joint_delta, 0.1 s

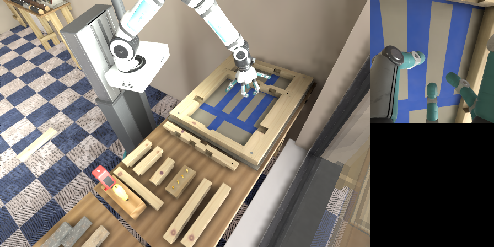R joints -16 39 104 3 22 78, 630 166 104, 25 9 -97, 42 -91 3, 46, tips 0 -32 147, 113 -37 129, 19 25 147, -18 25 146, -112 -36 129. Torso joints 732. Base. Camera 714 -716 900, -32 55 -77, 92 37 -11

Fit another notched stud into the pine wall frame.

R521482537502460382501t500500500i500500500m500500499r500501501l500499500
